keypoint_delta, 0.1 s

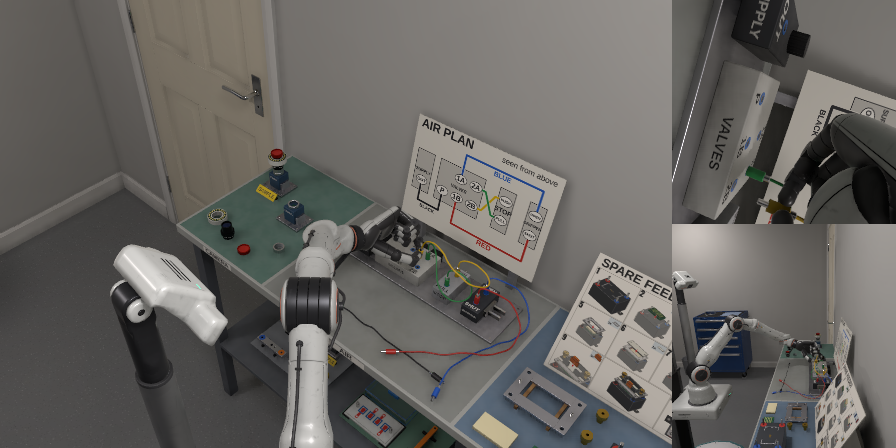R 209 1206 1246, 90 37 -22, 23 0 97, 0, tips 24 51 154, 26 78 157, 10 64 89, -14 61 79, -31 59 72. Base. Camera 1307, -1 66 75, 100 1 0

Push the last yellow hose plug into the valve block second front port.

R500507502500500496502500505t500505498i501495498m500500500r500500500l501500500 B500500500
